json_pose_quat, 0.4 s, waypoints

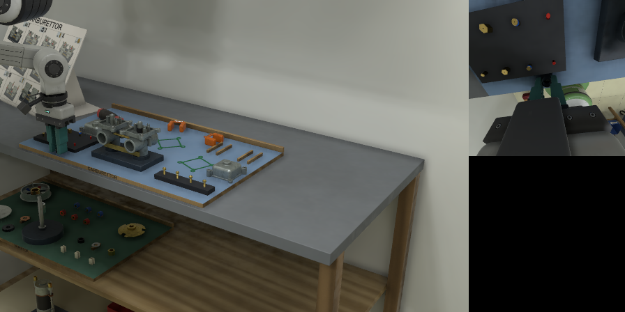R 549 159 27, 0 0 -100, 1 -100 0, 18. Base. Camera -581 -1080 705, 78 48 -39, 53 -85 2
{"arm": {"position": [0.549, 0.159, 0.027], "rotation": [0.001, 1.000, 0.003, -0.002], "gripper": 0.018}, "base": [0.000, 0.000, 0.000]}

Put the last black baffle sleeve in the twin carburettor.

{"arm": {"position": [0.550, 0.157, 0.039], "gripper": 0.014}}
